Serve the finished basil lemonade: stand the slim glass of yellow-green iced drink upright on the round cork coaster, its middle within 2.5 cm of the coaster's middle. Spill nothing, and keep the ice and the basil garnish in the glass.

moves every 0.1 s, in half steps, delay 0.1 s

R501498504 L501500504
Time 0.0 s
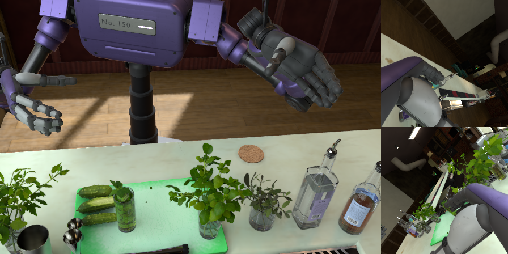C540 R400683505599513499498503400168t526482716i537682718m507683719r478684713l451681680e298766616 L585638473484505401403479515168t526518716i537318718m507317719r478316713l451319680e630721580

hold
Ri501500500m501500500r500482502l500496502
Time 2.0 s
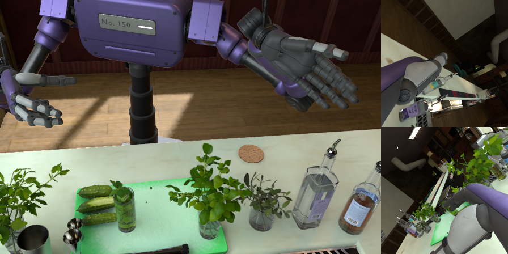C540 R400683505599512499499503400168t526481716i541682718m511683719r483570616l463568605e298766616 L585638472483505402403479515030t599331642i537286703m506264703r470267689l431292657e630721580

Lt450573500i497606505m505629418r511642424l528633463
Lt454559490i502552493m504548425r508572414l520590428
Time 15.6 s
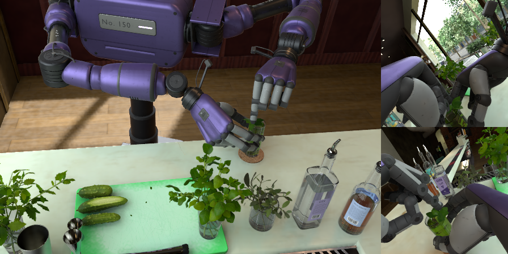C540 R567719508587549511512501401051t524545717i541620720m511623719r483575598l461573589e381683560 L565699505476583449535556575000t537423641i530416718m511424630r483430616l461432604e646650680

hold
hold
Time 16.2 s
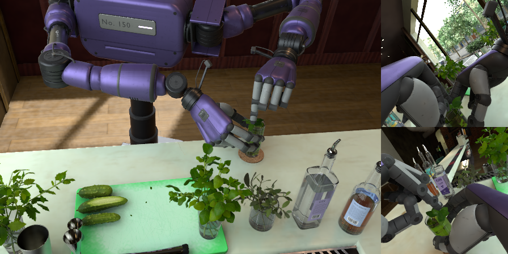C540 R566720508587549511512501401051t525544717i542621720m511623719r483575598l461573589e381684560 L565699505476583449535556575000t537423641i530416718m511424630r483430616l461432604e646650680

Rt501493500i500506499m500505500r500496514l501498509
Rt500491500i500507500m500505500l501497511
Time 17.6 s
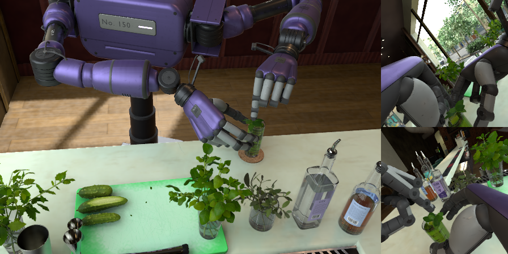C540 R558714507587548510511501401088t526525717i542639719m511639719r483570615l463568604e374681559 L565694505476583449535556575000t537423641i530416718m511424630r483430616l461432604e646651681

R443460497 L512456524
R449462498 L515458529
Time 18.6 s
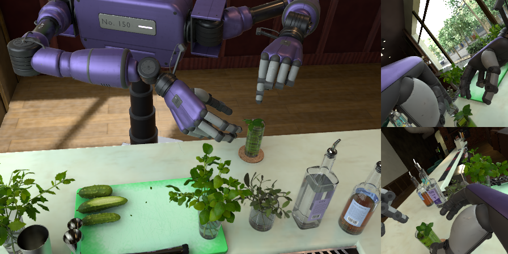C540 R543703505587549511512501401088t526525717i542639719m511639719r483570615l463568604e358671558 L568683514476583449535556575000t537423641i530416718m511424630r483430616l461432604e644660690

hold
R501500504
L505498504
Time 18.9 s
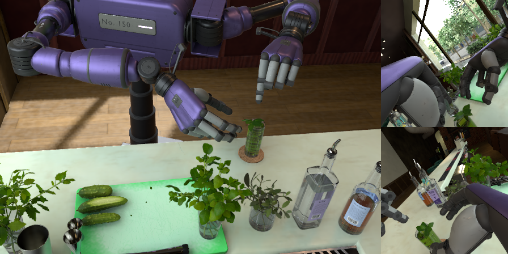C540 R543703505587549511512501401088t526525717i542639719m511639719r483570615l463568604e358670558 L568683514476583449535556575000t537423641i530416718m511424630r483430616l461432604e644660690

R500502506 L507498504
hold
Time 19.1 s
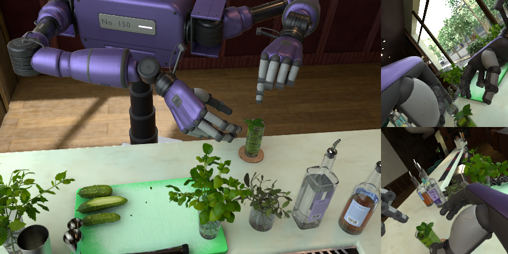C540 R543703505587549511512501401088t526525717i542639719m511639719r483570615l463568604e358671558 L569683514476583449535556575000t537423641i530416718m511424630r483430616l461432604e644660690

R501500504
hold
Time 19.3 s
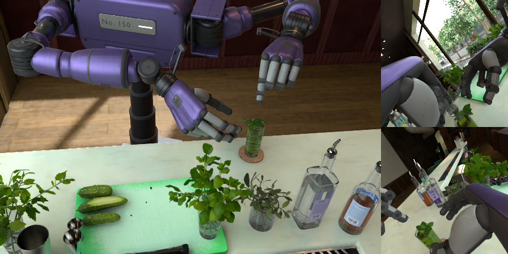C540 R543703505587549511512501401088t526525717i542639719m511639719r483570615l463568604e357671558 L569683514476583449535556575000t537423641i530416718m511424630r483430616l461432604e644661690

hold
L503498505
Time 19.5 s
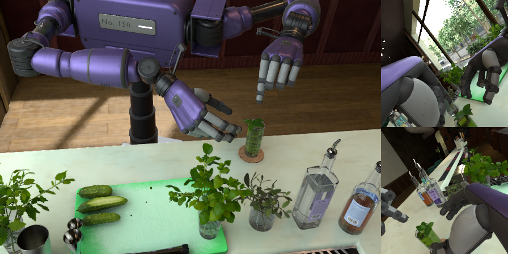C540 R543703505587549511512501401088t526525717i542639719m511639719r483570615l463568604e357671558 L569683514476583449535556575000t537423641i530416718m511424630r483430616l461432604e644661690

hold
hold
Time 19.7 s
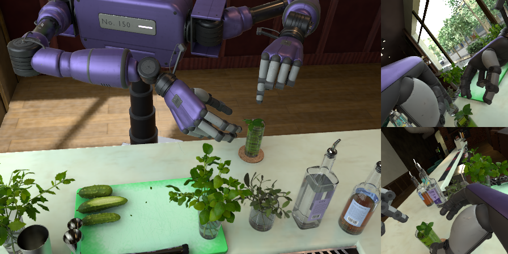C540 R543703505587549511512501401088t526525717i542639719m511639719r483570615l463568604e357671558 L569683514476583449535556575000t537423641i530416718m511424630r483430616l461432604e644660690

hold
hold
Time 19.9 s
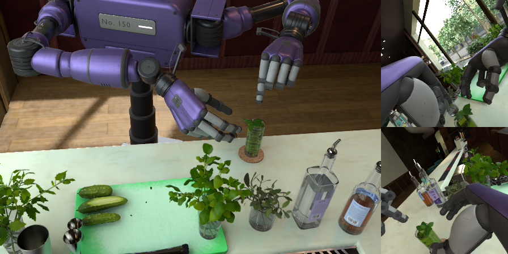C540 R543703505587549511512501401088t526525717i542639719m511639719r483570615l463568604e357671558 L569683514476583449535556575000t537423641i530416718m511424630r483430616l461432604e644660690

done
